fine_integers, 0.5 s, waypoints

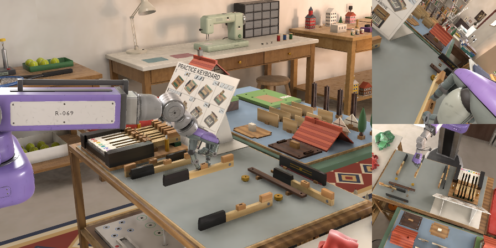R 648 -38 109, 0 0 -100, 100 10 0, 5, tips 15 28 122, 16 64 122, 7 31 73, -8 28 67, -17 31 58. Base. Camera -21 -1326 714, 41 86 -31, 90 -44 -4
64799,-3845,10935,21057,23249,-23,458,1510,2784,12189,1551,6364,12242,673,3121,7333,-791,2782,6660,-1683,3052,5765,0,0,0

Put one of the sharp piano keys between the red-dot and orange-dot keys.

64829,-1678,13036,21054,23255,-9,0,1639,4030,11836,1754,5196,11962,676,3245,6994,-790,2851,6417,-1652,3089,5774,-20,19,0
